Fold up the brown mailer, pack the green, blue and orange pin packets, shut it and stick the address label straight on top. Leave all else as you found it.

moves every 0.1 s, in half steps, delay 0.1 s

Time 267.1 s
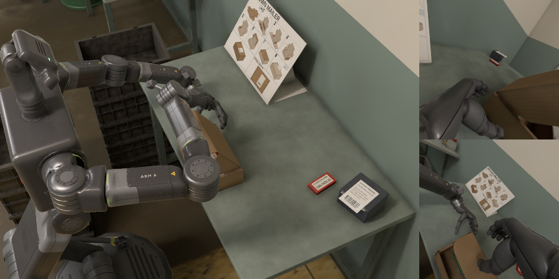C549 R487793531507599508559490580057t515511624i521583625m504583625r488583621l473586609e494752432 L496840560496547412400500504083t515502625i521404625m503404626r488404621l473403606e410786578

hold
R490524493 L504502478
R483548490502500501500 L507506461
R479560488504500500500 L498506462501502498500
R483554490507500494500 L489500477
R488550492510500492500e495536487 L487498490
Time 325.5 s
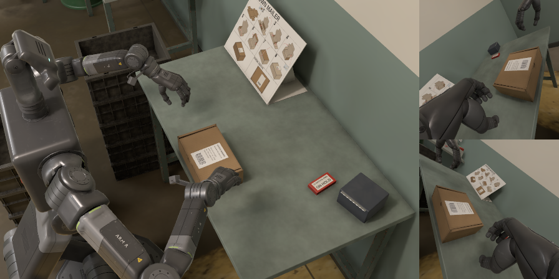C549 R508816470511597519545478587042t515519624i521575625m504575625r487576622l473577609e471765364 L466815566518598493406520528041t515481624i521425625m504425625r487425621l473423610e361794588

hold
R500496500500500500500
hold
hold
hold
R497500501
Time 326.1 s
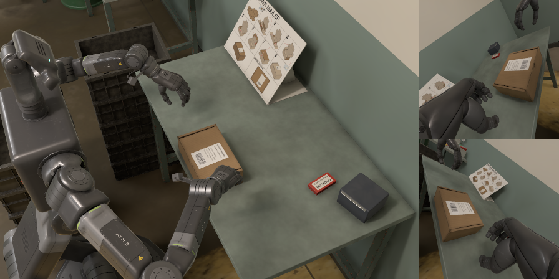C549 R509815470509598518544479587042t515519624i521575625m504575625r487576622l473577609e471765365 L466815566518598493406520528041t515481624i521425625m504425625r487425621l473423610e361794588

L497498501
hold
L497498501
R500498500
hold
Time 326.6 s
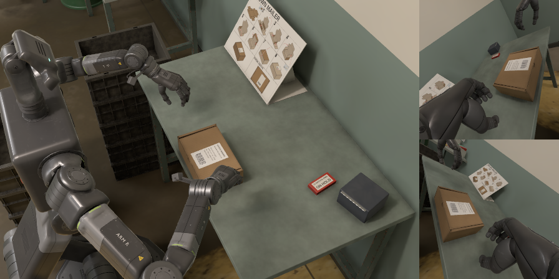C549 R508815470509598519544479587042t515519624i521575625m504575625r487576622l473577609e471765365 L466815567518598493406520528041t515481624i521425625m504425625r487425621l473423610e361794588

hold
hold
hold
hold
hold
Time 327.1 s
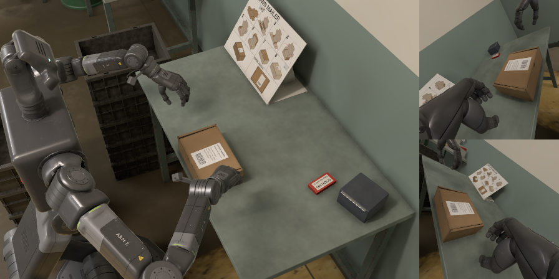C549 R508815470509598519544479587042t515519624i521575625m504575625r487576622l473577609e471765365 L466815567518598493406520528041t515481624i521425625m504425625r487425621l473423610e361794588

done
